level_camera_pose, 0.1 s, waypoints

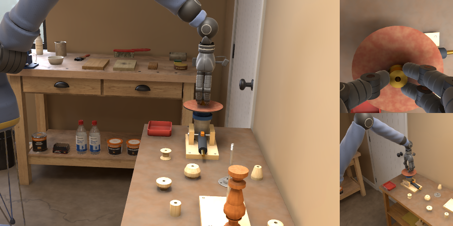R 145 448 1510, 1 100 0, -15 0 -99, 16, tips 0 -20 176, 15 18 178, -15 18 178. Base. Camera 1504, 1 32 95, 100 -4 0
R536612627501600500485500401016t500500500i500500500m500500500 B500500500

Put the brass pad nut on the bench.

R536612628500600500557500418001t500519492i500485494m500486495
